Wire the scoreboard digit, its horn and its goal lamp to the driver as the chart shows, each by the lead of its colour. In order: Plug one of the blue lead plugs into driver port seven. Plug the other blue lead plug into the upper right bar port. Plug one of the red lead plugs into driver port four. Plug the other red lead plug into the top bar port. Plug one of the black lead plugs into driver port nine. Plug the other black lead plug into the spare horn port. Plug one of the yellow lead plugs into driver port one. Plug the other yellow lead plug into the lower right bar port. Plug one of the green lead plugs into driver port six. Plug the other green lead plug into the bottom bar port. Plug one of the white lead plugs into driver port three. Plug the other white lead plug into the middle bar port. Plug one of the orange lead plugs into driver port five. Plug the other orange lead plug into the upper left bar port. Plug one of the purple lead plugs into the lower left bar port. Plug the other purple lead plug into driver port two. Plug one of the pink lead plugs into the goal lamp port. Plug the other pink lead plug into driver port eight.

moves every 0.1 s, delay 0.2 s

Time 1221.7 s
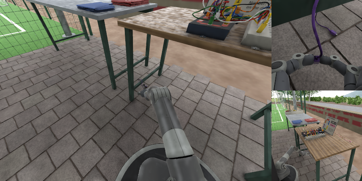C546 R526724457487562577597494521007t500483657i530625657m500514660r470618663e535606337 E517546

R502461500504499502500e503472492
R501461502504499501500e503474492
R500460503505499501500
R500460503505499502500
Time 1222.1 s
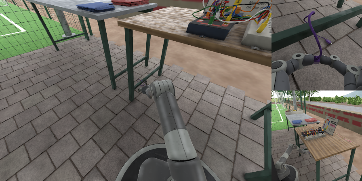C546 R527706456485557581597495523007t500483657i530625657m500514660r470619662e535593333 E517546

R500461503505499502500
R500460504505499501500
R499461504504500501500e502480490
R499461504504500502500e502481490
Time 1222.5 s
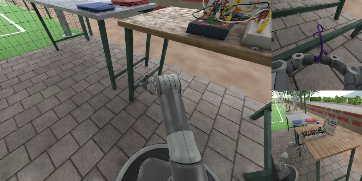C546 R527688458482550585597495523007t500483657i530625657m500514660r470619662e538582329 E517546

R499461504505499502500e504482490
R499461505505499501500e505483490
R498461505505499501500e505484490
R499460505505499502500e505484490
